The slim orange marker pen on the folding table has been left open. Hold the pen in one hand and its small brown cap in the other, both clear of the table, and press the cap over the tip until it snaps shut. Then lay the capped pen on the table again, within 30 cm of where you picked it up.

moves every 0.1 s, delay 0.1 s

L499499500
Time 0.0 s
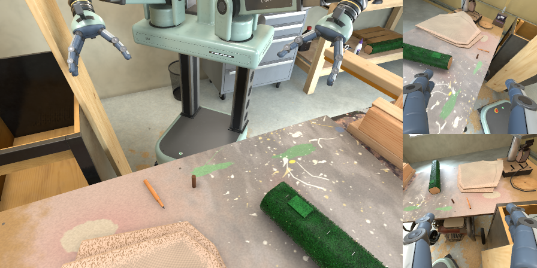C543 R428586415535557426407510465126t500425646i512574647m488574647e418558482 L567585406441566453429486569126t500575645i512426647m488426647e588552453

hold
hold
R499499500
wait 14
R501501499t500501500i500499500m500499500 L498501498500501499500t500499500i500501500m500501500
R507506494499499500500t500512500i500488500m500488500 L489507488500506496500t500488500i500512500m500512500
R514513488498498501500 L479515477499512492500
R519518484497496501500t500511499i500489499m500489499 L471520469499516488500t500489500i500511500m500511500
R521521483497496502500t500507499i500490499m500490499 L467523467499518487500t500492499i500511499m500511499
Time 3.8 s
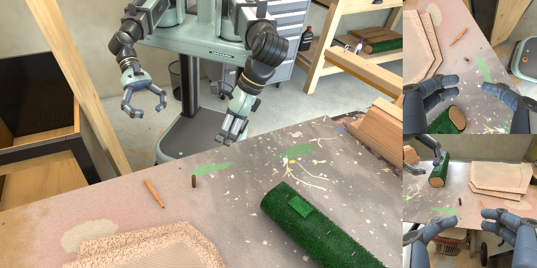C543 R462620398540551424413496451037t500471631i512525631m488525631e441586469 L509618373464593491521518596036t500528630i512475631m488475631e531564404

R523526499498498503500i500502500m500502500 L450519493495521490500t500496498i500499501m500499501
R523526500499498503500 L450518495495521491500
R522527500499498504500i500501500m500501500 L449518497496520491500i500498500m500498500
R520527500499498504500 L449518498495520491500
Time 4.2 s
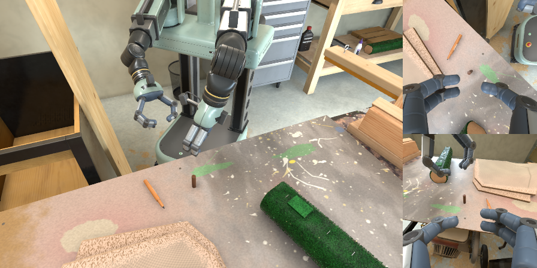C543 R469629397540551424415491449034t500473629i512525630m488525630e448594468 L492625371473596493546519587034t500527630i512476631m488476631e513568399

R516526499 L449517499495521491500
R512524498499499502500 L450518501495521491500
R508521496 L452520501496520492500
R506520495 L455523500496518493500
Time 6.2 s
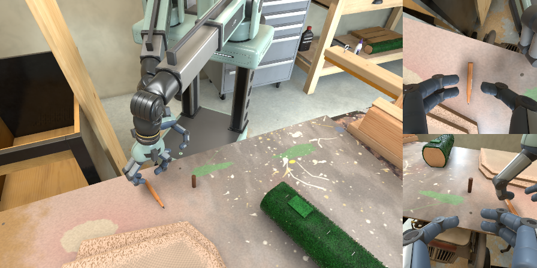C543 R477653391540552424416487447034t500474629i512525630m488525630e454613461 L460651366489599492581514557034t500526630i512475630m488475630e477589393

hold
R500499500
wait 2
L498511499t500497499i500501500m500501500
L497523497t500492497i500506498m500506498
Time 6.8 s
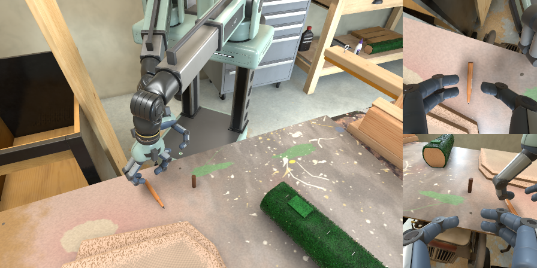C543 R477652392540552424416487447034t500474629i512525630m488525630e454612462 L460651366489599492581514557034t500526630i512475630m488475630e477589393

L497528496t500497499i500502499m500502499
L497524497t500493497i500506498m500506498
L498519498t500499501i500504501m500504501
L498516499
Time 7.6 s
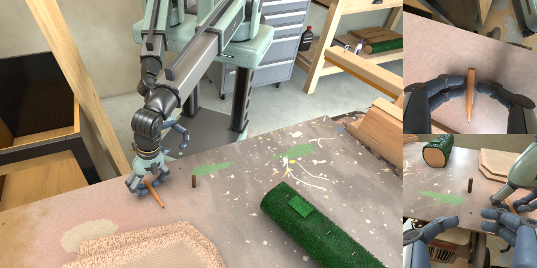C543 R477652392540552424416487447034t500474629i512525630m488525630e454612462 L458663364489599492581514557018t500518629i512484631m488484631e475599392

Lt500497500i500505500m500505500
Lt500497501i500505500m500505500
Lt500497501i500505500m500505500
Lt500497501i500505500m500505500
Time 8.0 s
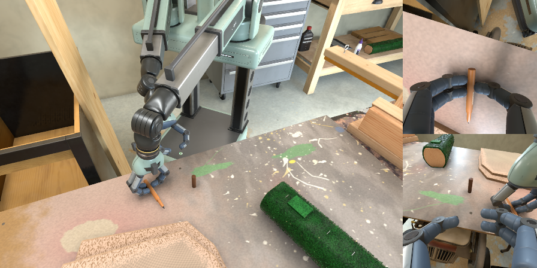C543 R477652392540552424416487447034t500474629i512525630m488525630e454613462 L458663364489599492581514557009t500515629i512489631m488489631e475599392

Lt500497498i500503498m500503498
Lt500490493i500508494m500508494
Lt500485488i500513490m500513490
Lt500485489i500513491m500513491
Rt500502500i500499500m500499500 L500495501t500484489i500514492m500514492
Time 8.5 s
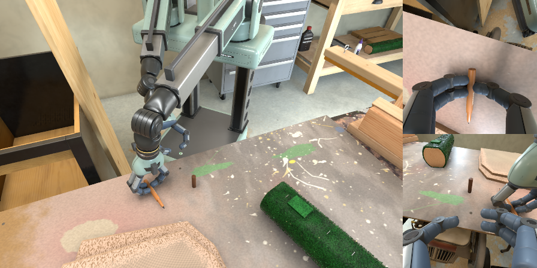C543 R477652392540552424416487447034t500474629i512525630m488525630e454613462 L458663364489599492581514557005t500513628i512491630m488491630e475599392

Rt500506498i500495498m500495498 L500488501
Rt500503499i500498499m500498499 L500476502500498501500
Rt500507497i500493498m500493498 L500463502501495502500
Rt500500501i500499501m500499501 L499455501503488504500
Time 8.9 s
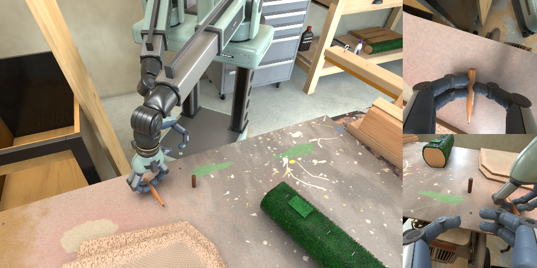C543 R477652392540552424416487447027t500478628i512522629m488522629e454612462 L458660364489599492581514557004t500513629i512492630m488492630e475596392

Rt500504499i500495499m500495499 L498451498505481506500
R504499493500496497500t500499501i500500501m500500501 L497451496507475508500
R511498480500490492500t500498501i500502501m500502501 L497451495508472509500
R515495468498485487500t500497502 L498451495509471509500
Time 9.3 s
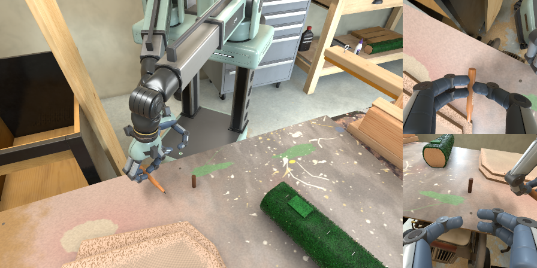C543 R478652391541551424416488446021t500481628i512519629m488519629e454613461 L457645364484599494568515572004t500513629i512492630m488492630e477584391

R516489461495482483500i500502501m500502501 L498450496510471509500
R512482460492481482500 L498448498511471509500
R508475462489482482500 L499447499511471509500
R503476470489486485500 L499455500509476508500
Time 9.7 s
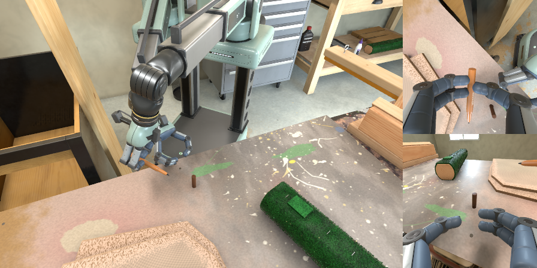C543 R483650380562540432427498432026t500478629i512521630m488521630e448617445 L457628363475597498538512592004t500513629i512492630m488492630e481570387

R501483482 L500471500
L500487501
hold
hold
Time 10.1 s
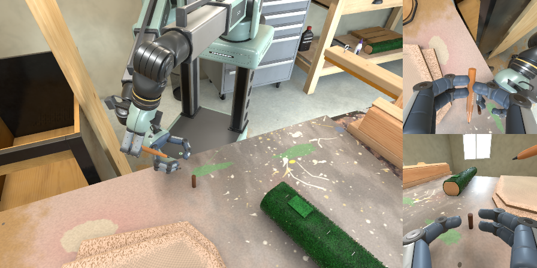C543 R484643372574525438436500423026t500478630i512521631m488521631e442620434 L456617363469595500517506598004t500513629i512492630m488492630e484561386

hold
R507509494
R514518488
R518521484
R518516485499500500500t500506500i500495500m500495500
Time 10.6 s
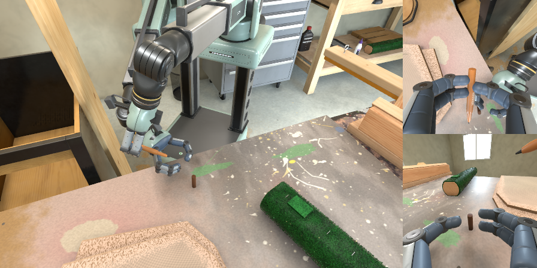C543 R486645370574524438436500423026t500478630i512521631m488521631e443622432 L456617363469595500517506598004t500513629i512492630m488492630e484561386

R516510487
R514507490i500495500m500495500
R509504493t500503500i500495500m500495500
Rt500502500i500495500m500495500
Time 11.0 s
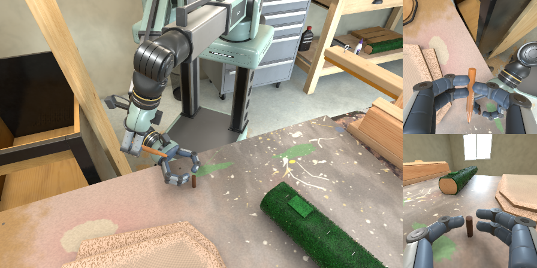C543 R492650365574524438436500423017t500483630i512517631m488517631e448627427 L456617363469595500517506598004t500513629i512492630m488492630e484561386

Rt500502500i500495500m500495500
Rt500503500i500495500m500495500
Rt500504500i500495500m500495500
Rt500504500i500495500m500495500
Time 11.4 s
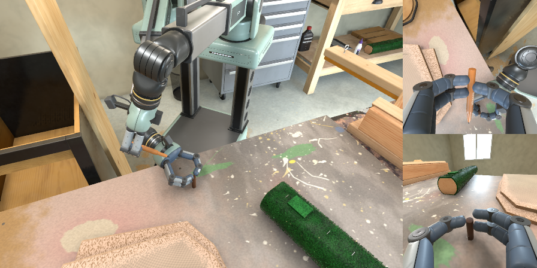C543 R493651364574524438436500423009t500485630i512512631m488512631e449627426 L456617363469595500517506598004t500513629i512492630m488492630e484561386

Rt500504500i500495500m500495500
Rt500499499i500495500m500500499
Rt500506495i500496497m500494496
Rt500513490i500492494m500489492
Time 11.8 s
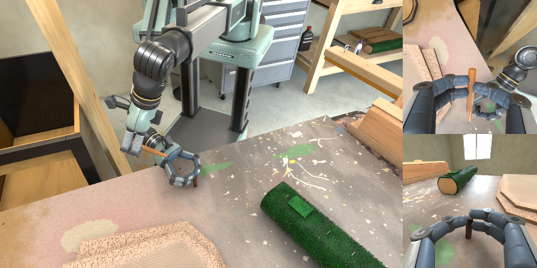C543 R493651364574524438436500423003t500487631i512506631m488510632e449627426 L456617363469595500517506598004t500513629i512492630m488492630e484561386

Rt500518487i500489491m500485490
Rt500516489i500491494m500483489
Rt500513493m500479486
Rt500510495i500494498m500483490
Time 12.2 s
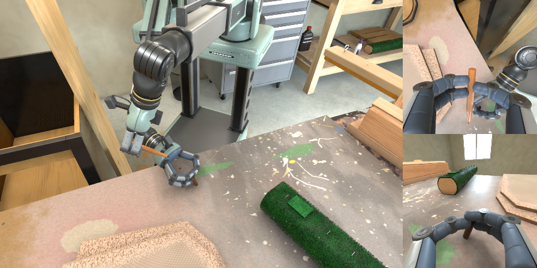C543 R493651364574524438436500423000t500495624i512500625m488509631e449627426 L456617363469595500517506598004t500513629i512492630m488492630e484561386

Rt500510495i500492497m500491495 Lt500483488i500513493m500513493
Rm500491496
Rt500511494i500491496
Rm500490494
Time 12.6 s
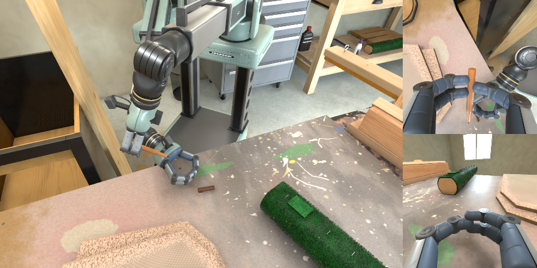C543 R493651364574524438436500423000t500497625i512500626m488501628e449627426 L456617363469595500517506598004t500513629i512491630m488491630e484561386

Rt500511492i500491495m500490493
Rt500508495i500493497m500492495
Rt500504497i500497499m500496497
Rt500501500i500499501m500498499
Rt500498501i500502502m500501500
Rt500496502i500504502m500503501
hold
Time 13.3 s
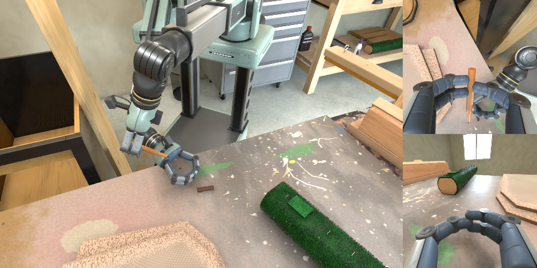C543 R493651364574524438436500423000t500496627i512501628m488502630e449627426 L456617363469595500517506598004t500512629i512491631m488491631e484561386

hold
R501499501502503502500t500495502i500506502m500505501 L505495499501497501500
R503499503505507505500t500483505i500518506m500518505 L513489497503494501500
R505499504507510507500t500472507i500526507m500529506 L520483495504492502500
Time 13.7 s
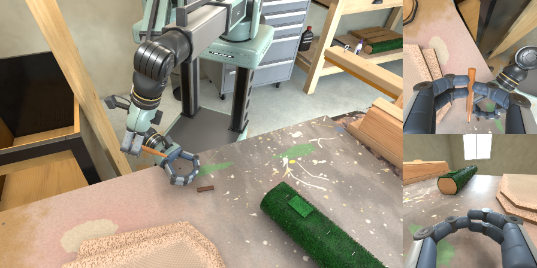C543 R493651364574525437435500424000t500492628i512505630m488505630e449627426 L456616363469595500517506598004t500512629i512491631m488491631e484561386

R506499505508512509500t500473506i500526506 L522481495505491502500
R506499505508513509500i500520502m500520502 L523480495505490503500
R506498505508513509500 L523480496505490503500
R506498504507513509500m500505500 L523480496505490503500
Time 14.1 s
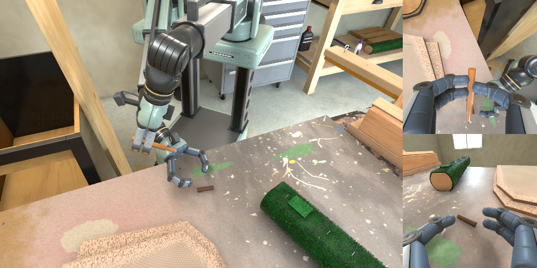C543 R494651366563537431426500433050t500465636i512532637m488532636e456621431 L463611361466594501507501600004t500512629i512491631m488491631e491557384

R506498504507513509500t500499500i500502500 L523480497505491502500
R507498504508513509500t500501499 L523480497505491502500
R506498504508513509500t500501499 L524480497504491502500
R506499504508513509500 L524480498504491503500
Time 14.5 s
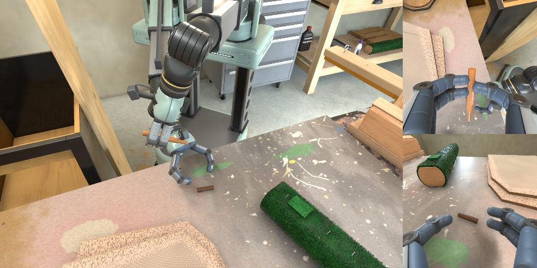C543 R496652367548549427417497444057t500462636i512537637m488536636e466615436 L471604360463593503496495600004t500512629i512491631m488491631e499552382

R506499504508513509500 L523480499504491503500
R506499504508513509500 L518484499504493502500
R506499504508513510500
R506499504508513510500
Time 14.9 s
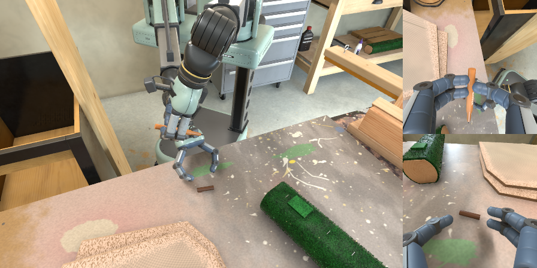C543 R498652368531560426410493456057t500463635i512537637m488536636e475609437 L479598359460592503486490598004t500512629i512491631m488491631e508548381

R505499503507513509500
R504499503506511507500t500500501
hold
hold
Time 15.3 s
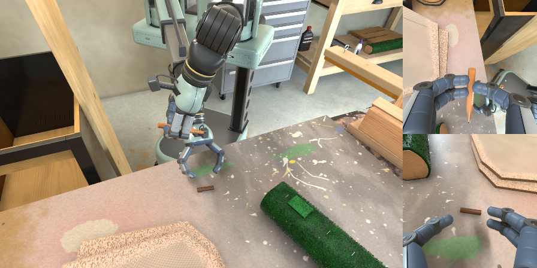C543 R500652369515569429406487468057t500463635i512537637m488536636e485605437 L480598359460592504484489598004t500512629i512491631m488491631e509547380

R499499500
hold
hold
R501509490
R503518481
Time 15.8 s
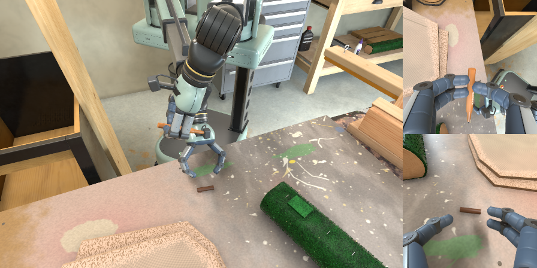C543 R500652369511570429405486471057t500463636i512537637m488536636e487604436 L480598359460592504484489598004t500512629i512491631m488491631e509547380

R504522477
R503519480t500502497i500494494m500494494
R502513487t500506497i500498500m500499500
R501508492t500504499i500497500m500498500
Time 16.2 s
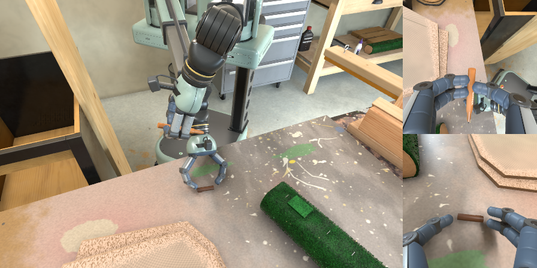C543 R501659363511570429405486471055t500463636i512536636m488535636e488610430 L480598359460592504484489598004t500512629i512491631m488491631e509547380

R500504495t500508495i500496497m500496497
R500502497t500506496i500496495m500496495
Rt500499497i500497496m500499498
R500500499t500494503i500498498m500502502
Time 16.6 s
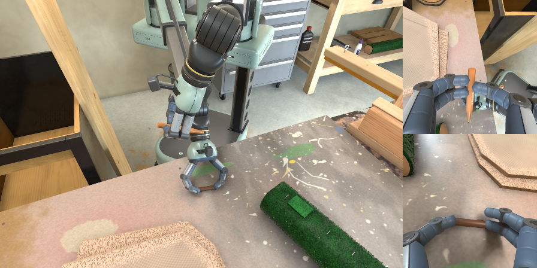C543 R501661360512570429405486471044t500470631i512530632m488532632e488612427 L480598359460592504484489598004t500512629i512491631m488491631e509547380

Rt500496502m500499500
Rt500501501i500496499m500497499
Rt500504499i500495499m500494497
Rt500505499i500495499m500495497
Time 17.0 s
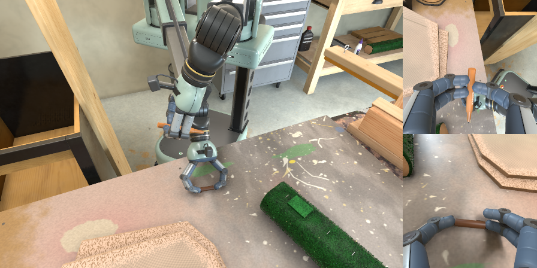C543 R501661360512570429405486471046t500467632i512528630m488532632e489612427 L480598359460592504484489598004t500512629i512491631m488491631e509547380

Rt500505498 Lt500483486
Rt500505497i500497499m500495498
R499499503i500498500m500495499
R497498509t500505498i500496500m500493499
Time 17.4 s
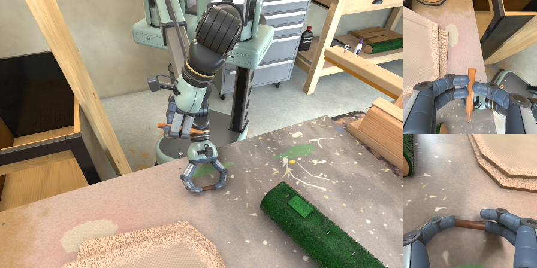C543 R501661360512570429405486471041t500469630i512524629m488531631e489612427 L480598359460592504484489598004t500512629i512491631m488491631e509547380

R496498516i500497500m500492499
R494498523
R493498528t500505498i500498500m500491498
R492499530
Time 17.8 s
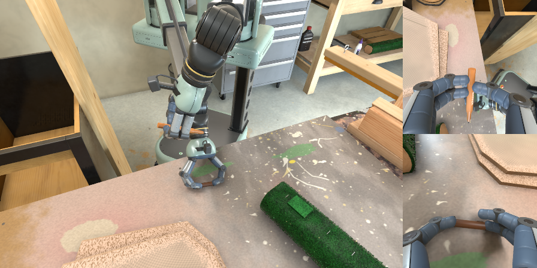C543 R500661364512570429405486471039t500470630i512520629m488531631e488612431 L480598359460592504484489598004t500512629i512491631m488491631e509547380

R492499528
R494500522
R496500515
R497500508
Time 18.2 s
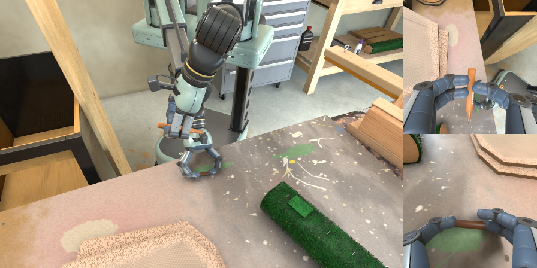C543 R498661374512570429405486471038t500470629i512519629m488531631e485612440 L480598359460592504484489598004t500512629i512491631m488491631e509547380

R498499504t500503500m500495499
R499499502t500500501m500499500
Rt500498500i500502500m500502503
Rt500496500i500505500m500503505
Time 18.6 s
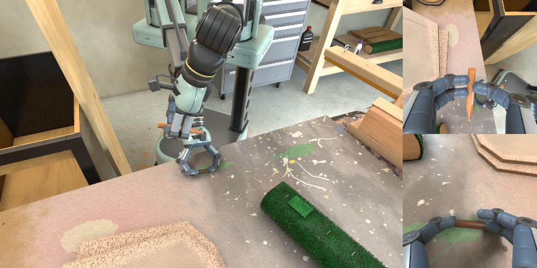C543 R497661376512570429405486471039t500469630i512519629m488531632e485612442 L480598359460592504484489598004t500512629i512491631m488491631e509547380

Rt500493504i500515505m500504510
Rt500493506i500515506m500505510
Rt500497503m500506509
Ri500506503m500512509
